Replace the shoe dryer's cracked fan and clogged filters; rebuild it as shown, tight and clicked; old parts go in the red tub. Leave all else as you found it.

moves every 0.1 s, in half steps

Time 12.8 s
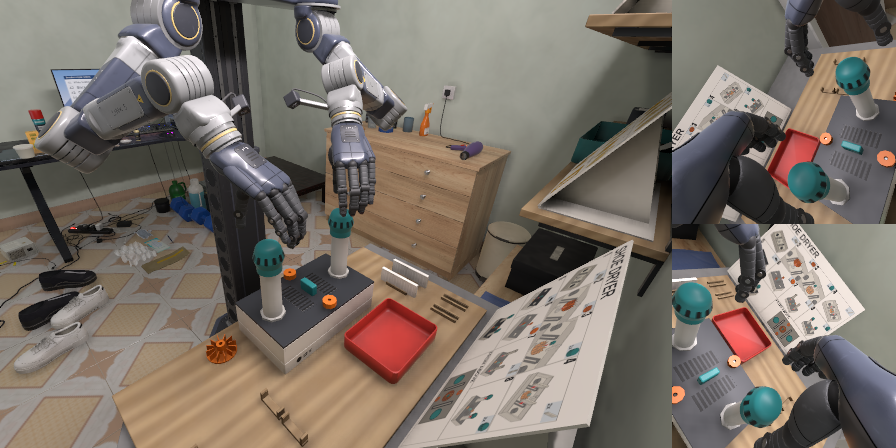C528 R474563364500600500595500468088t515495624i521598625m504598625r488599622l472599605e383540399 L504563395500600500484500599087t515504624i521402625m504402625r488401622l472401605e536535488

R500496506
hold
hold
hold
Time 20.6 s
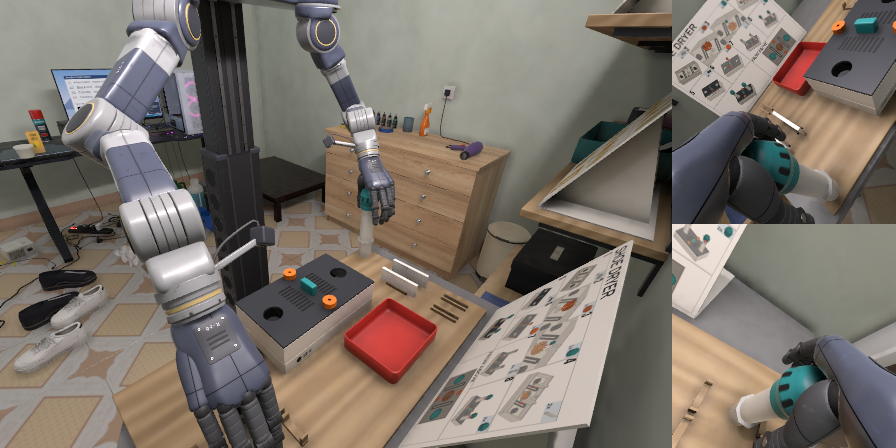C528 R476593307500600500566499425096t515492624i521603625m504602626r488601622l471600605e406534385 L525593442500600500464500593094t515508624i521400625m504399625r488402623l472404607e520553545

R500498502 Li500492499r500488499
R500494502 L498494502m500497500r500493499
R500472502t500499500 L498474502
R500446502 L500450502
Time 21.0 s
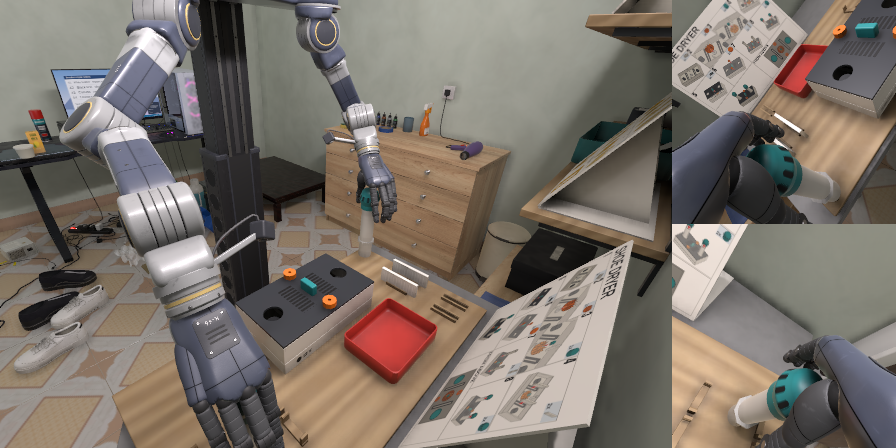C528 R476590307500600500566499425096t515488623i521602625m504607626r488607621l472603603e406533385 L525589442500600500464500593096t515512623i521396625m504393625r488393622l472395602e520553544

R500424502 L500428504
R498412502 L498414504
R498412504 L500412504
R500420504e494466479 L500422502
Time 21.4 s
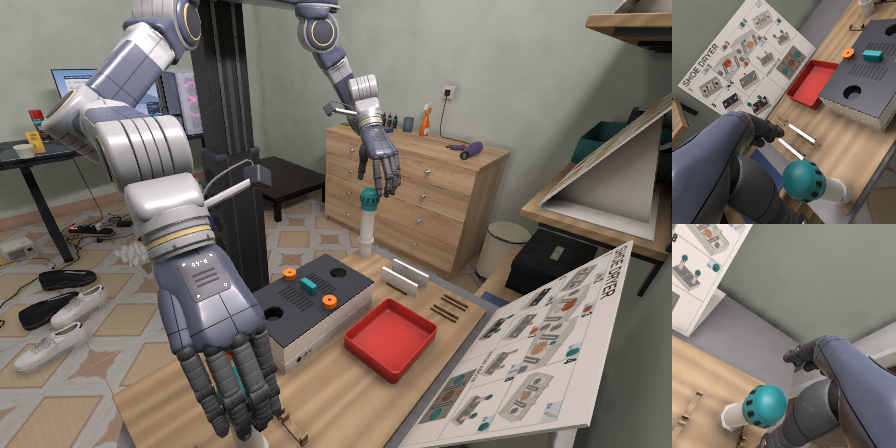C528 R476572307501600499566499425096t515488623i521602625m504607626r488607621l472603603e403529382 L525571442500600500464500593096t515512623i521396625m504393625r488393621l472395602e525552539

R500452502 L500454502
R500484502 L500484502
hold
L498500502
hold
